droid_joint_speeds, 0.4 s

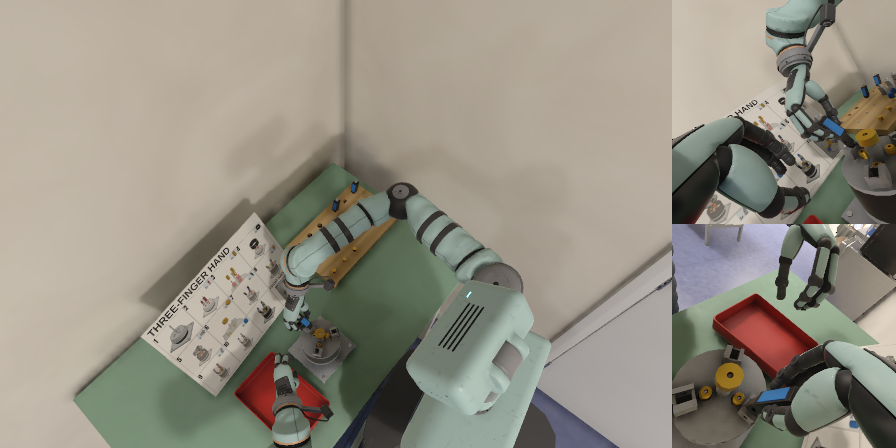R joints 83 44 -81 93 127 -67 -4, 436 -34 953, -22 -16 -96, 8 98 -18, 13, tips 12 27 104, 20 53 105, 5 53 105. L joints 63 73 -84 140 5 -46 115, 390 86 978, 23 -46 -86, -79 42 -44, 24, tips 13 -21 104, 18 -58 105, 4 -58 105. Torso joints 283. Base. Camera 130 259 2086, 30 -44 -85, -84 -54 -1

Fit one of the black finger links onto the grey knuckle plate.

[-0.19, 0.12, 0.13, 0.11, -0.09, 0.22, -0.16, 1.00, 0.000, 0.000, 0.000, 0.000, 0.000, 0.000, 0.000, 0.000, 0.000, 0.00, 0.00, 0.00, 0.00, 0.00, 0.00, 0.00, 0.70, 0.000, 0.000, 0.000, 0.000, 0.000, 0.000, 0.000, 0.000, 0.000, 0.000, 0.000, 0.000, 0.000]
